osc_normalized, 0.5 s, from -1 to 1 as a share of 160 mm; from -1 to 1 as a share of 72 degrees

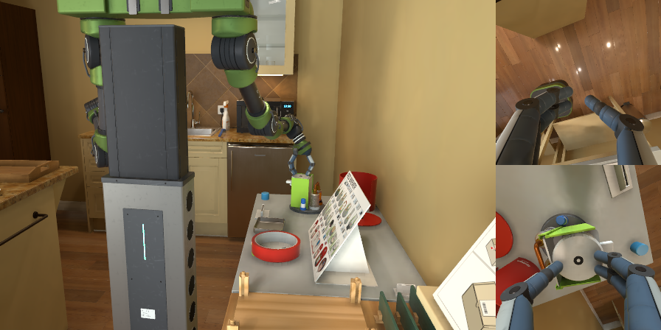R 662 -422 176, 0 1 -100, 27 96 1, 45, tips 0 -31 145, 12 31 147, -12 31 146. L 474 432 260, 0 1 -100, 94 -34 0, 18, tips 0 18 146, 12 -16 146, -12 -17 146. Base. Camera -1253 -494 656, 96 16 -23, 17 -99 1

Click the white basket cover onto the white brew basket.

[-0.001, 0.003, -0.059, -0.004, 0.006, 0.000, 0.22, 0.000, 0.000, 0.000, 0.000, 0.000, 0.000, 0.000, 0.000, 0.000, 0.000, 0.000, 0.000, 0.000, 0.000, 0.000, 0.71, 0.000, 0.000, 0.000, 0.000, 0.000, 0.000, 0.000, 0.000, 0.000, 0.000, 0.000, 0.000]
